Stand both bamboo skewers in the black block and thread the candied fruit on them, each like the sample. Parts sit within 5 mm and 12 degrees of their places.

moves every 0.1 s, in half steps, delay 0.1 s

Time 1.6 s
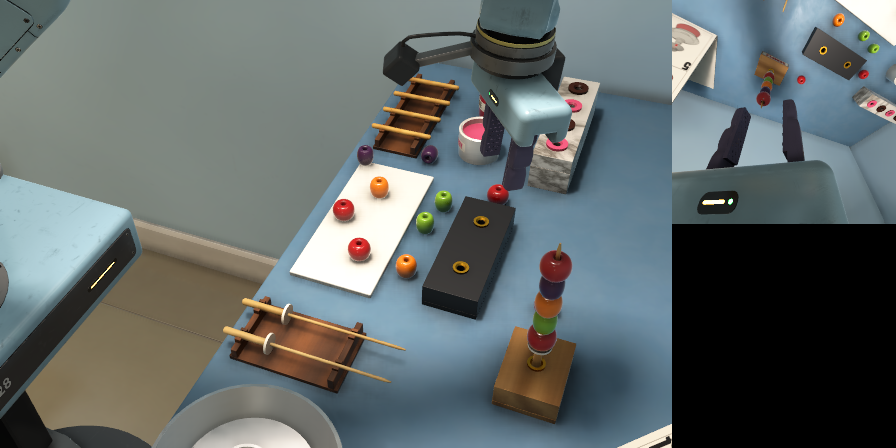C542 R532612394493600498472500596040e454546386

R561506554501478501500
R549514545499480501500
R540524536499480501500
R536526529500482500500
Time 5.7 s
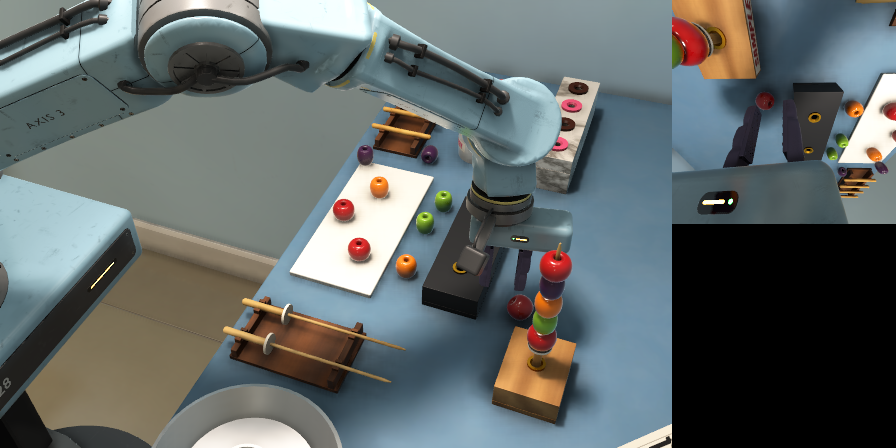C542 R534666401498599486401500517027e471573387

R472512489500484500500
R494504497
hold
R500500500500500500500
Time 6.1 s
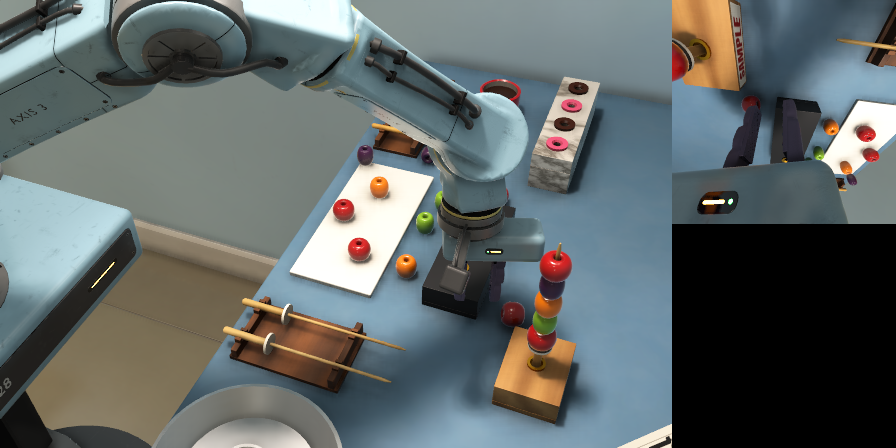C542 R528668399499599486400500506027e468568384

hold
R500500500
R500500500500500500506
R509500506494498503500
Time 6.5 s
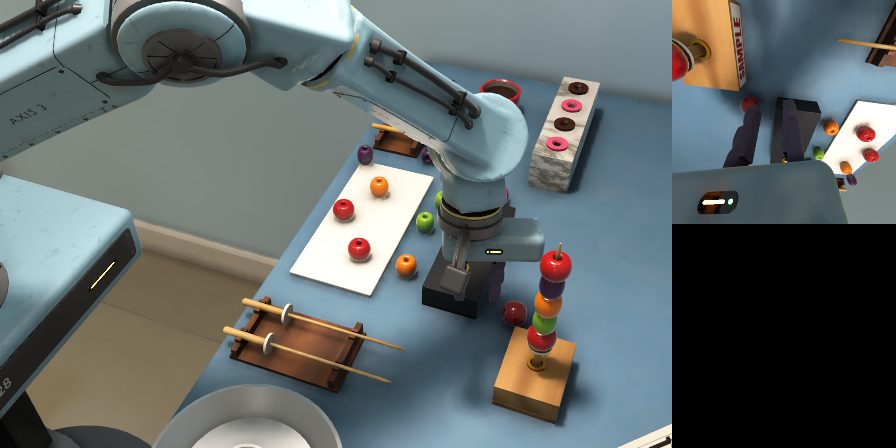C542 R528668399499599486400500506027e468568383

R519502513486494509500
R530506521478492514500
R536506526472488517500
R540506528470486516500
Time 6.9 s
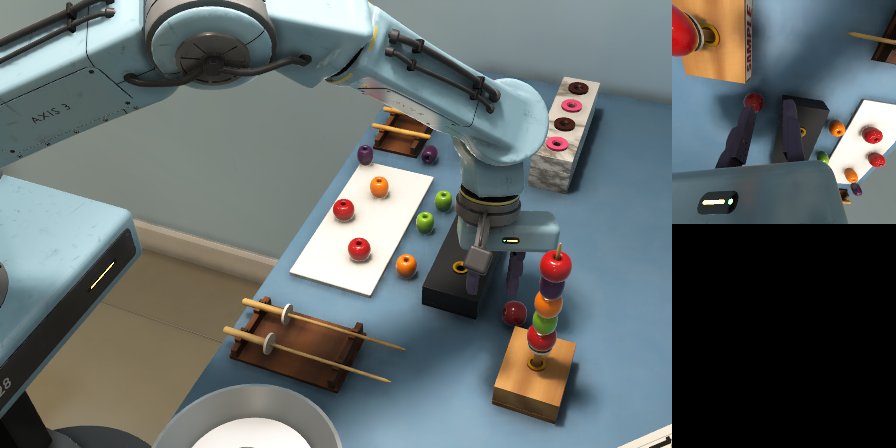C542 R533668402492596474400493502033e471573391

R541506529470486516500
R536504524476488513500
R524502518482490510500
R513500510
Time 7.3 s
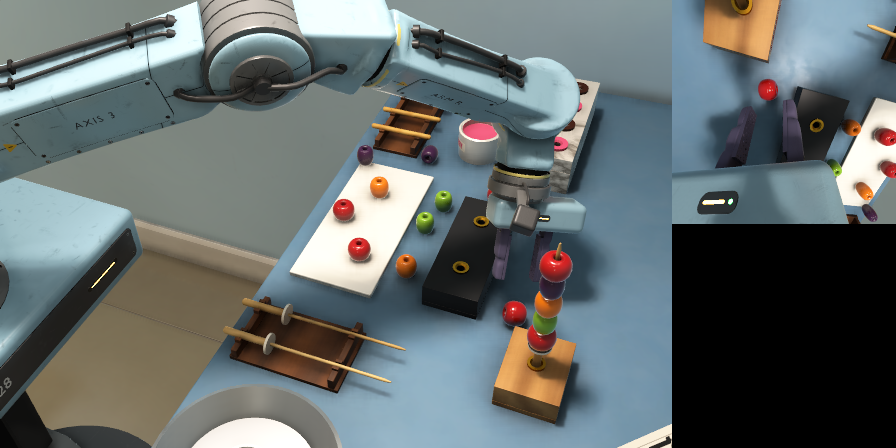C542 R541669407486588455402481495033e476590408

R504502504496498501500
hold
hold
R498516490
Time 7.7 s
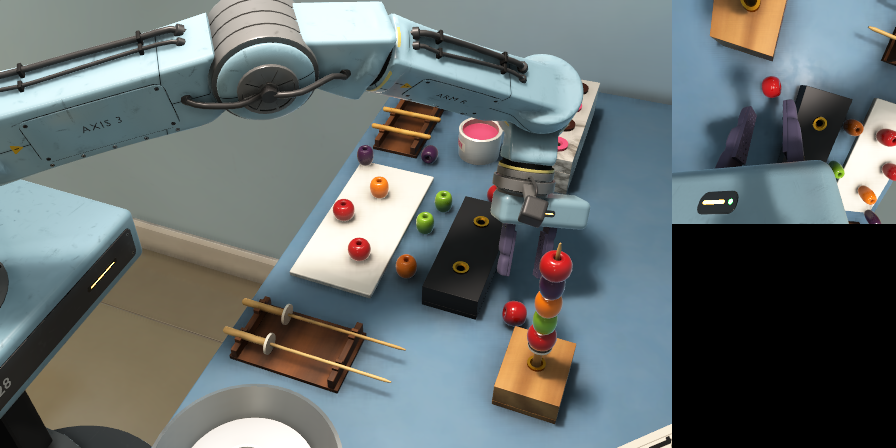C542 R542669408485586452402479494033e477596412

R497534483500502500500
R496542479501504501500
R497540480
R497534483
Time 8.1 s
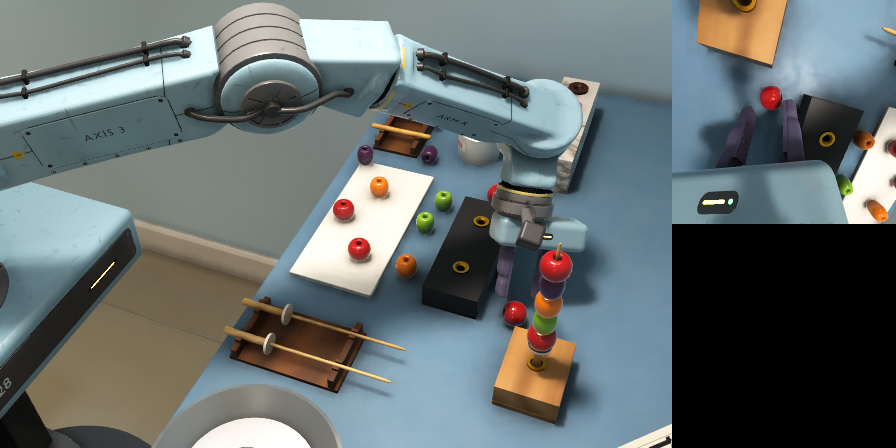C542 R542676405484586452402479495033e478598410

R498526487
R500514492
hold
R500502500
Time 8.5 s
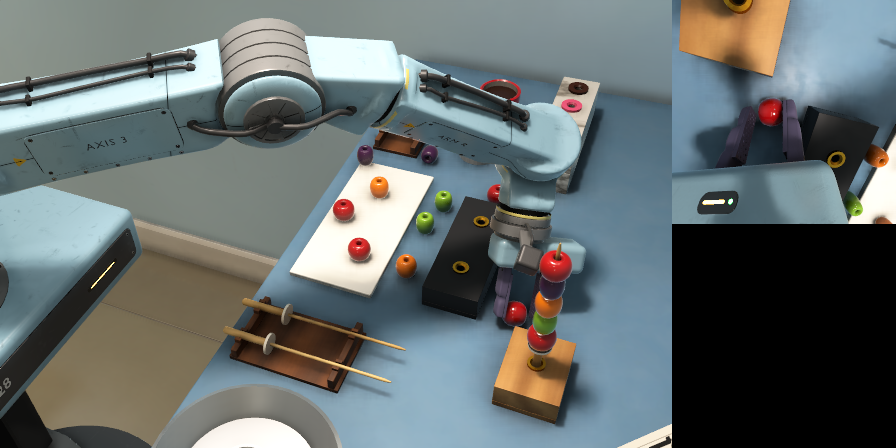C542 R541681402484586452402479495033e479601409

R500500500499500499491
hold
hold
hold
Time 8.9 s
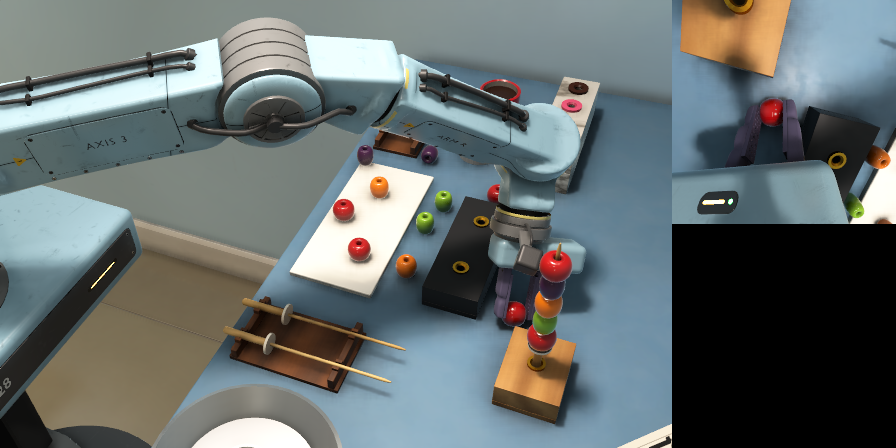C542 R541681402484586452402480495025e479601409

hold
hold
R499474501
R496446504501502499500
R489424514500506494500
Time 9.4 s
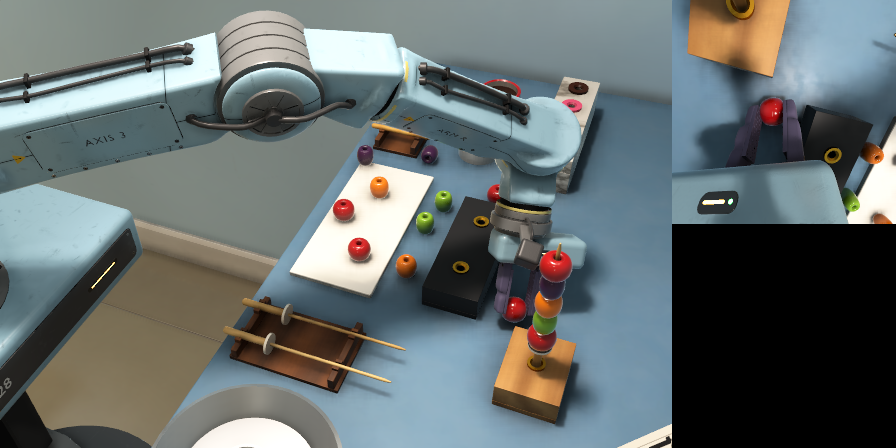C542 R541677403484586452402480495025e478599409

R482412521496510493500
R471406533494514489500
R461412537494516486500
R444424540493520485500e461408512
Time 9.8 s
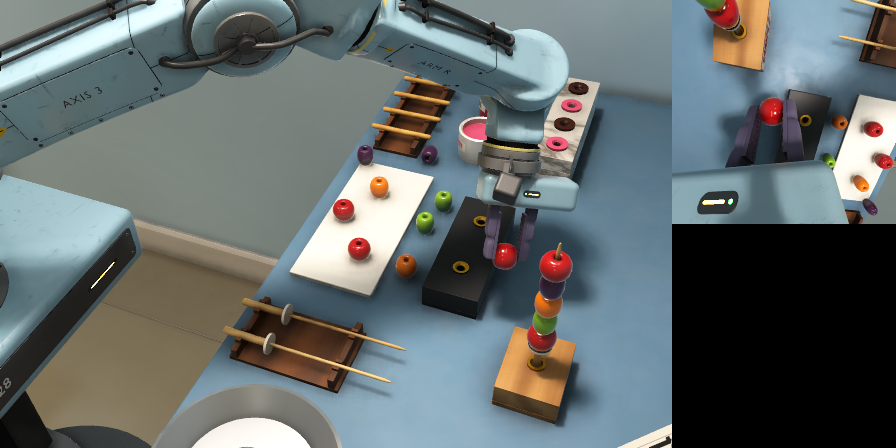C542 R536658408487586451401487504025e474582411

R431442542494524483500e456414510
R418470540494524480500
R408498539494524480500
R407526535496524482500
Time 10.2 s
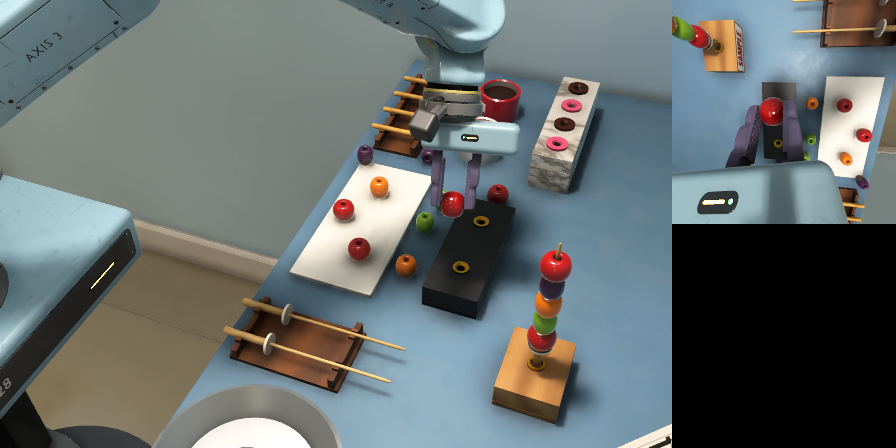C542 R520648417490585449402502522025e464563414

R414546528497522483500
R417558522498520484500
R420566519500518486500
R425570516500516486500
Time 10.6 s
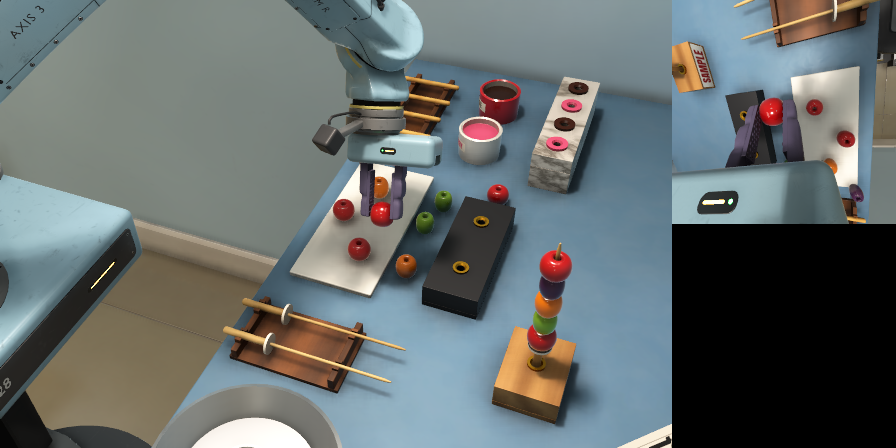C542 R501659423493586449408515537025e458556418

R431572513500514489500
R449568509500510492500
R473560505500506494500
R487548502
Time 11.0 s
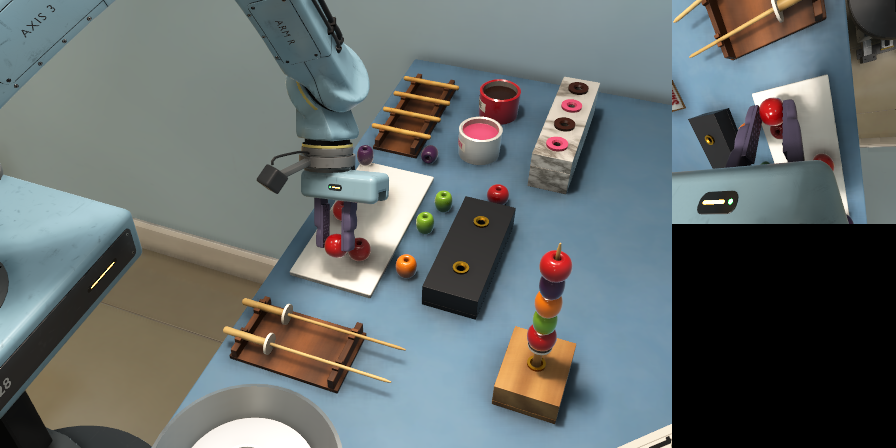C542 R488674426496586449413522545025e458559425

R496534501
R500518500
hold
hold
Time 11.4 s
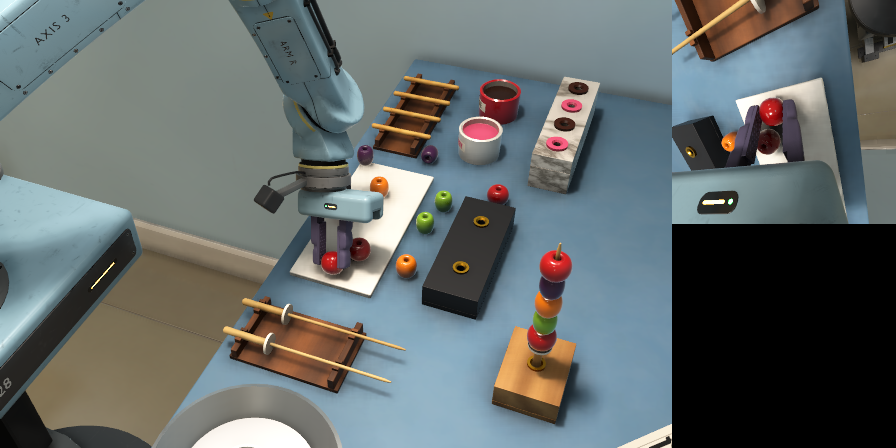C542 R487680426496586449414522545025e460564427

R500500500500500500509
hold
hold
hold
hold
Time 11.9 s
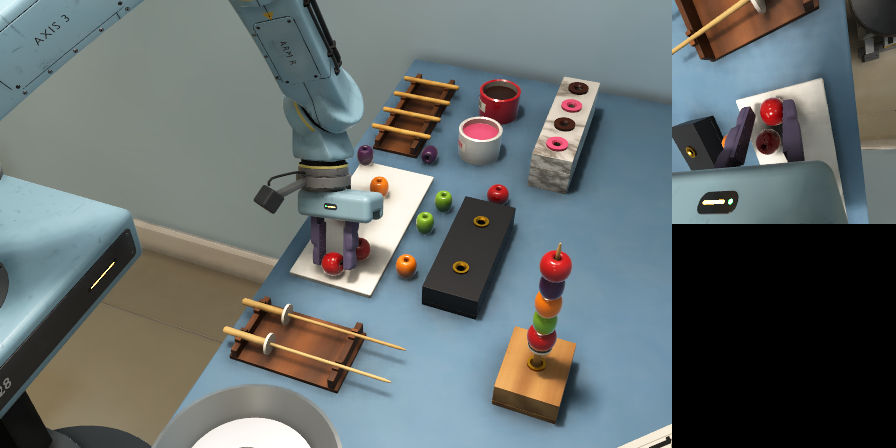C542 R487680426496586449414522545034e461564427

hold
R499482513
R496464524
R497456525500498500500
R500460520503494500488
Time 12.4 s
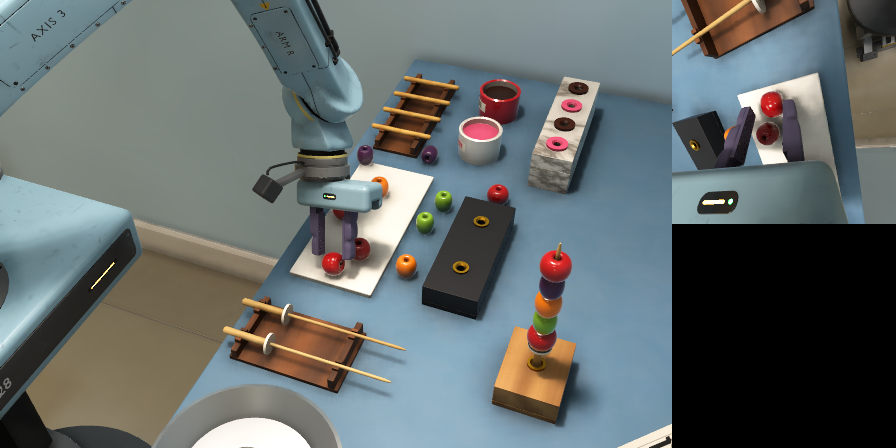C542 R486676428496586449414522545034e459562428

R500474503504484501500e489474483
R497490483507476501500
R498496473509470503500
R497498472509466503500
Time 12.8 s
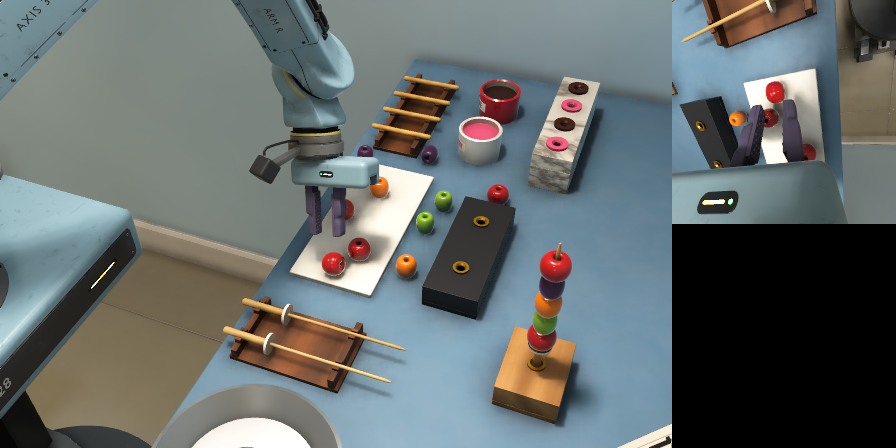C542 R486671429501588452409521536022e456556425

R497498472511466503500
R494498472511466503500
R494496472513466504500
R494498472511466506500
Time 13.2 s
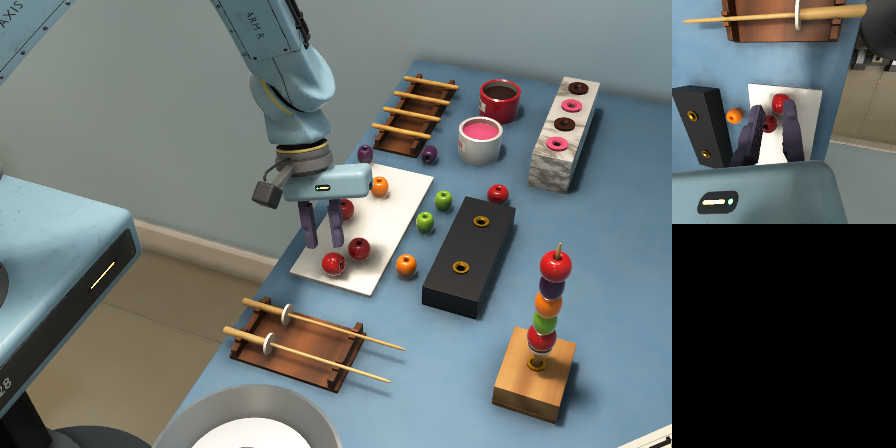C542 R485670423511591460402517512022e454550419

R494498472511468506500
R494498475513468507500
R494496475514468508500
R494498472513468510500
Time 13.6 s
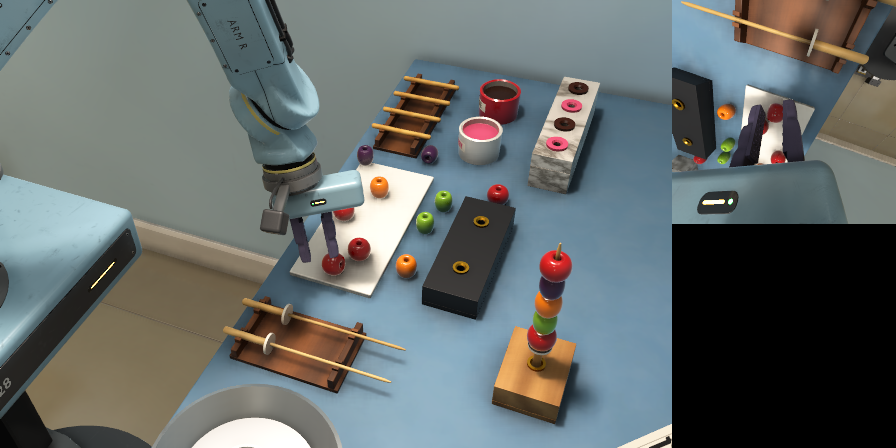C542 R484669417515595472401512488022e452546410

R493498473513468510500
R493496473513466510500
R493496473513468510500
R493498473513468513500
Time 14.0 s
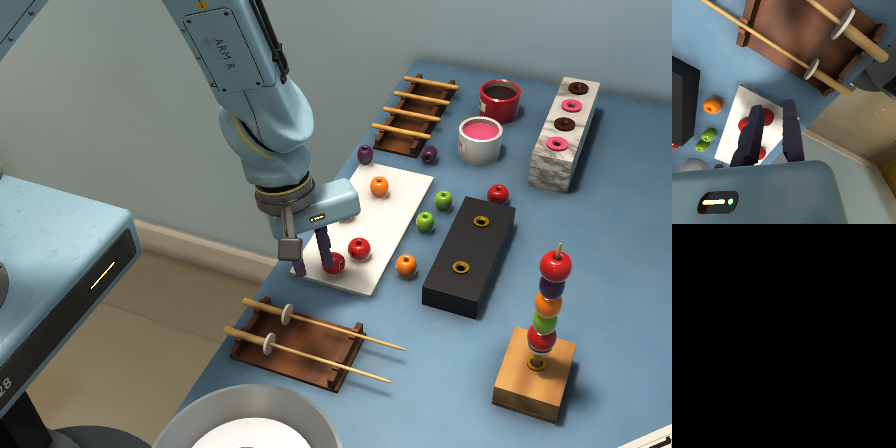C542 R482669411513598485407507464022e451544398

R491498472513468513500
R491498472513468513500
R490498473513468513500
R491496472511468514500
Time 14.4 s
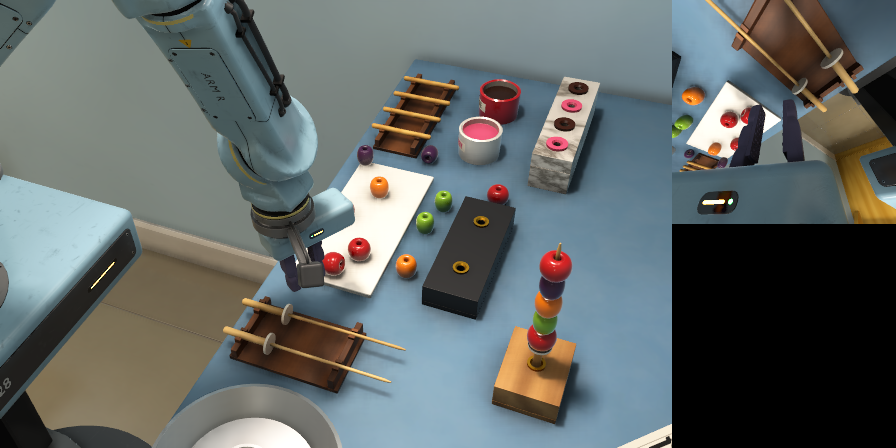C542 R480668405506600497418503443022e451545381

R490496470513466515500
R490496470513466515500
R488498472510468515500
R490498473509468517500
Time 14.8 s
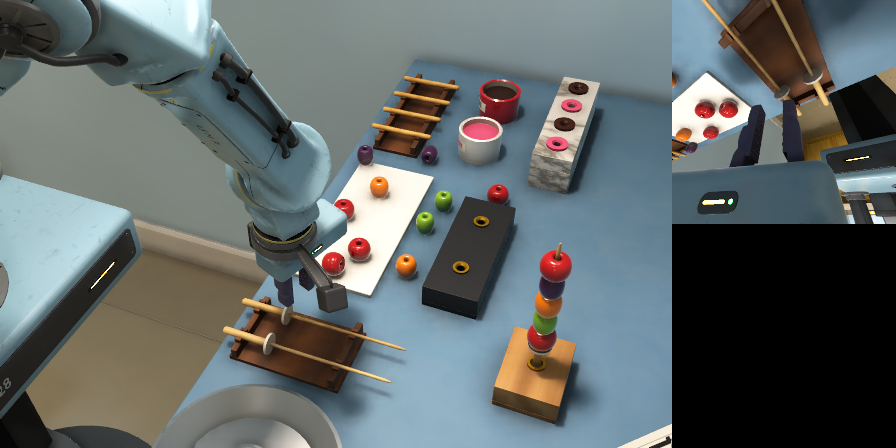C542 R478667398495600506434501425022e449550361

R491496472509468517500
R491496472510470515500
R491498477507476513500
R494498486504484510500
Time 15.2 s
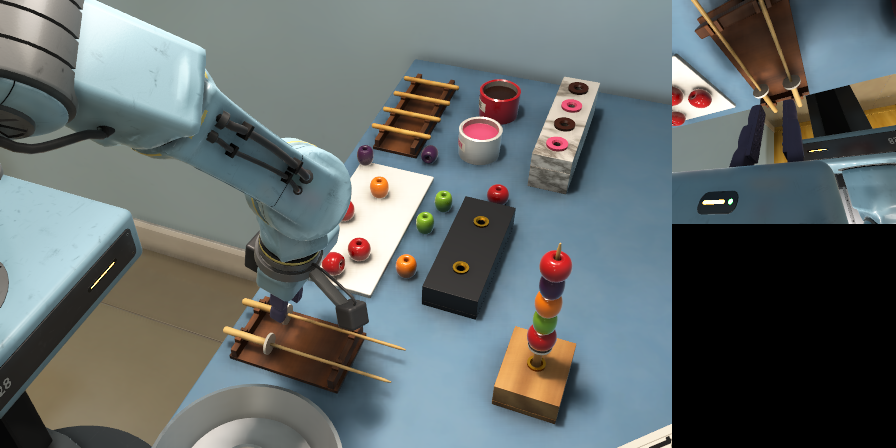C542 R476667392481598510454500411022e448556349

R497500494
R500500497
hold
hold
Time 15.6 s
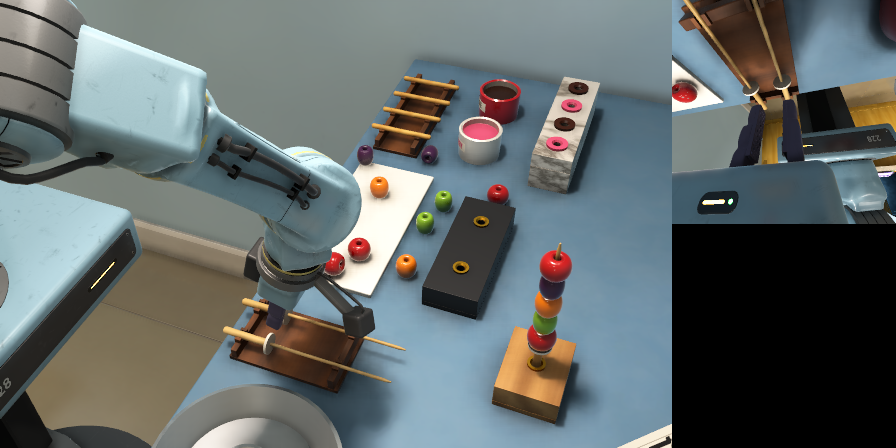C542 R475666390476596511460500408022e448557346

R500520500500498500500
R500542500
R501552499499498499500
R501552499
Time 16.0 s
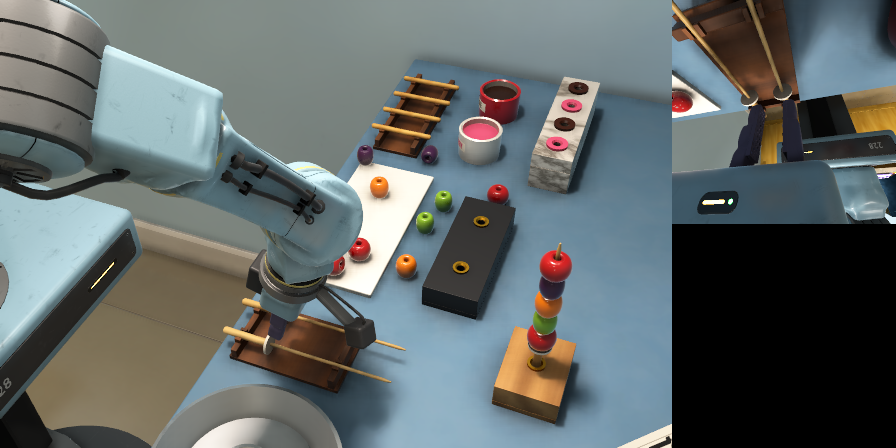C542 R475672390476596510461500408022e450560346

R501544501
R501532504
R500516503
R500506500
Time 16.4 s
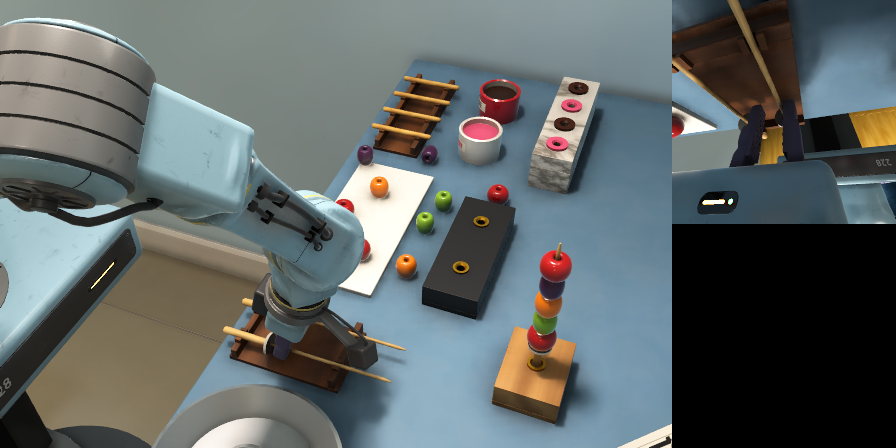C542 R475681391476597510461500408022e455567348

hold
R500502500
R500500500500500500478
R500500500
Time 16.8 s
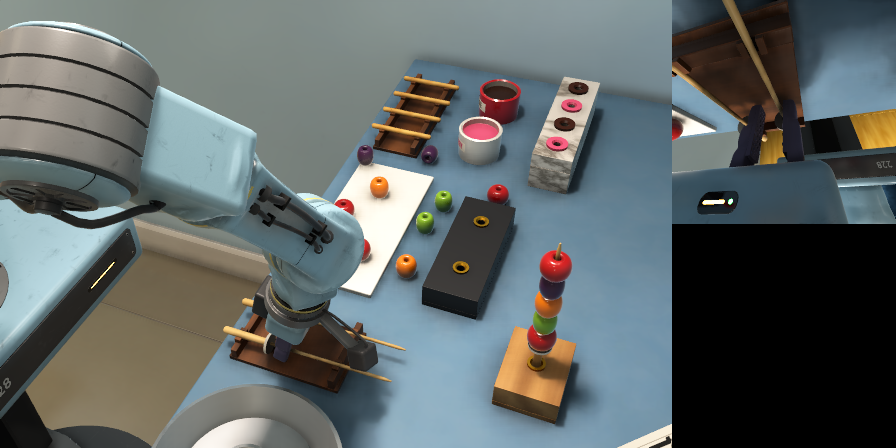C542 R475681391476597510461500408022e456567348

hold
hold
hold
hold
hold
